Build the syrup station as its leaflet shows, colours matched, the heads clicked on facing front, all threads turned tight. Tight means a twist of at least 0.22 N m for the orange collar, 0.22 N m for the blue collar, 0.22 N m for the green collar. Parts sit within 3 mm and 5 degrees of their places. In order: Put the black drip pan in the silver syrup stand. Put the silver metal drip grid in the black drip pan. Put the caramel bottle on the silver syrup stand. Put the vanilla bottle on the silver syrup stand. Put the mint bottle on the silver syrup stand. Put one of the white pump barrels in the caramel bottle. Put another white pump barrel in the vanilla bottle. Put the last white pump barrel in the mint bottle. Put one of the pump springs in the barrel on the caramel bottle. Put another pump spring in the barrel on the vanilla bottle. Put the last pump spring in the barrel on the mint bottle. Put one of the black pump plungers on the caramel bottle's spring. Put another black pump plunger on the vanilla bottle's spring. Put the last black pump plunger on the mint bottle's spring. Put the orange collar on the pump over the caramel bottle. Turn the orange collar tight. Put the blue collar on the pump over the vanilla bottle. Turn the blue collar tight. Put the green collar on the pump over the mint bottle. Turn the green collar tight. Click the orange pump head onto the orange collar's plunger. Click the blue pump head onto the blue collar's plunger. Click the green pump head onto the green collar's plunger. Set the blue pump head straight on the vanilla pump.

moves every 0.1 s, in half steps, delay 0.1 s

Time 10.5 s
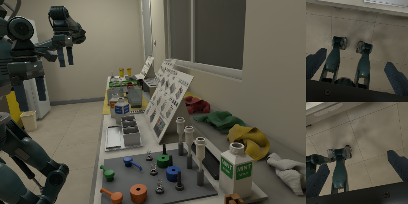C515 R407537401499600500510500400110e351473352 L401516485500600500508500400110e391478557

hold
R500506500 L500506500
R500520500e500518500 L500520500e500520500
R500536500e500536500 L500536500e500536500
R500544500e500544500 L500544500e500544500
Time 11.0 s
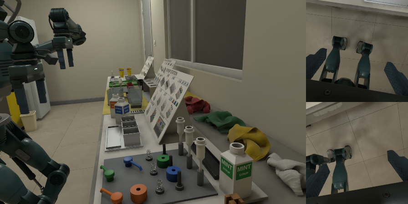C515 R407541401499600500509500400110e351475352 L401520485500600500508500400110e391480557

R500540500e500542500 L500540500e500540500
R500530500e498536500 L500530500e500534500
R500514500e498520500 L500514500
hold
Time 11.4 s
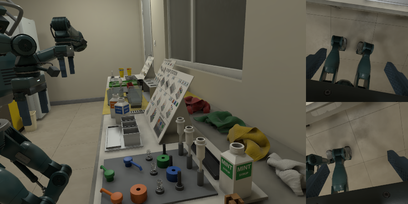C515 R407548401499600500510500400110e351484352 L401527485499600500508500400110e391489557

R500500500 L500500500
hold
hold
hold
B502498502
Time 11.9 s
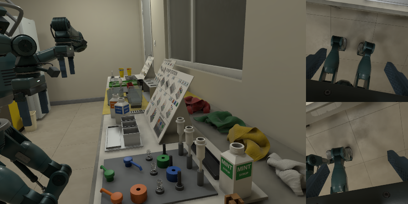C515 R407548401499600500510500400110e351484352 L401527485500600500508500400110e391489557

B505493506
B510487510
B514482514
B518477518
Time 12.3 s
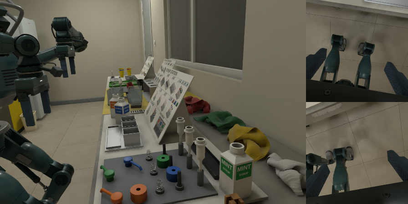C515 R410548400499600500511500401110e355484350 L403527484500600500510500400110e392489556

B521474521
B523471524
B525468526
B527466527
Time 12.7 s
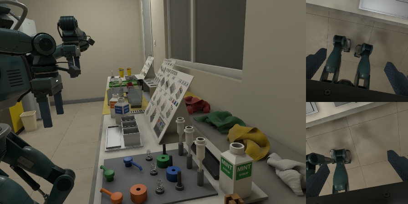C515 R425548396499600500517500402110e373484343 L413527479500600500516500401110e397489550

B528465528
B528465529
B527466528
B526467526
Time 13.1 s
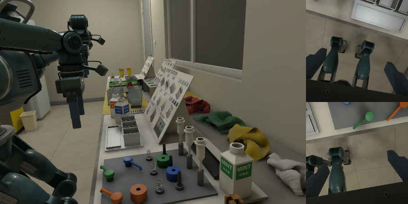C515 R445548392499600500526500403110e398484334 L426527474499600500525500403110e404489543

B524470524
B522473522
B519477519
B515481516
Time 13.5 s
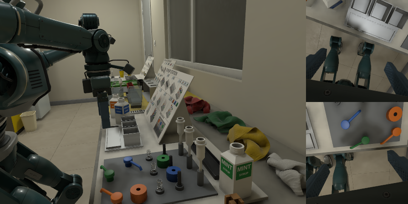C515 R464548390499600500533500406110e421484329 L438527470499600500532500405110e411489538

B511486512
B507491508
B503496503
hold
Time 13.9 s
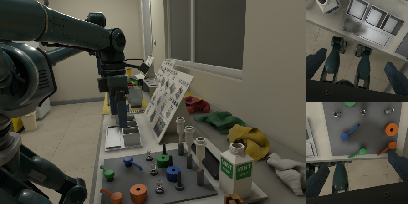C515 R473548389499600500537500407110e433484327 L444527468499600500536500407110e415489535

hold
hold
hold
E499500
E489505
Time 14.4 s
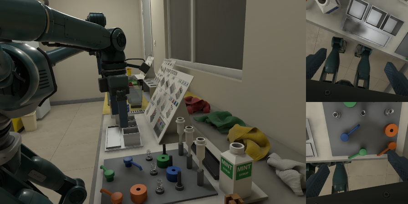C515 R473548389499600500537500407110e433484327 L444527468499600500536500407110e415489535

E473512
E465516
E472513
hold
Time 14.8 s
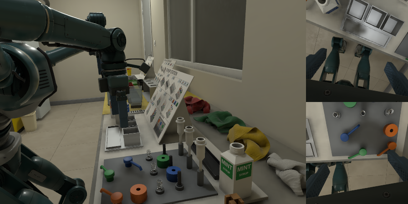C515 R473548389499600500537500407110e433484327 L444527468499600500536500407110e415489535

hold
hold
hold
hold
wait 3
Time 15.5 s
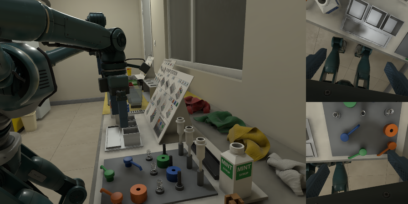C515 R473548389499600500537500407110e433484327 L444527468499600500536500407110e415489535

R502498496500504500500
R504498492502508500500
R506498488502512500500
R508496484504516498500e486506490
R513496482504520498500
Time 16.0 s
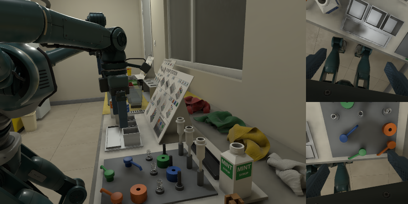C515 R474548388499600501532501405110e432486326 L444527468499600500536500407110e415489535

R513496478506522500500
R513496476506526500500e484520484
R513498474506530500500e482518483
R513498474508532502500e484524484
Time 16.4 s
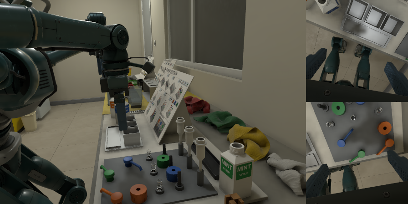C515 R477547383501600505515505401110e429489322 L445527468499600500536500407110e415489535

R515500474510532502500e484530484
R515504476510534504500
R513506478512536506500
R513508480512536506500e492544486
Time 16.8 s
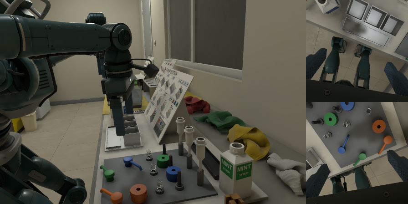C515 R480547377501599512489512401110e425495319 L444527468499600500536500407110e415490535

R514510484512534506500e498546490
R516512492512534510500e502546492
R516514498514534512500e512550498
R518516505512532512500e514546500
